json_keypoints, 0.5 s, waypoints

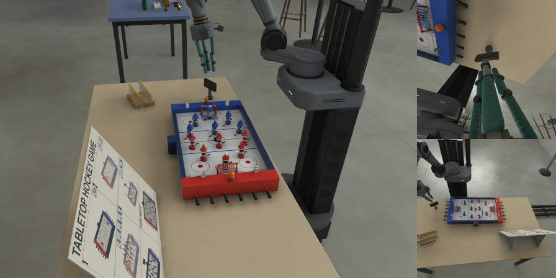R 437 -176 146, -16 18 -97, 83 -50 -23, 27. Base. Camera 703 1269 739, -15 -82 -55, -98 17 1
{"arm": {"points": [456.7, -197.7, 262.2, 417.9, -164.2, 151.2, 457.0, -187.8, 140.4]}, "base": [0.0, 0.0, 0.000]}

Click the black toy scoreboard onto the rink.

{"arm": {"points": [447.7, -199.9, 200.7, 412.9, -161.3, 90.0, 452.4, -184.4, 79.5]}, "base": [0.0, 0.2, 0.000]}
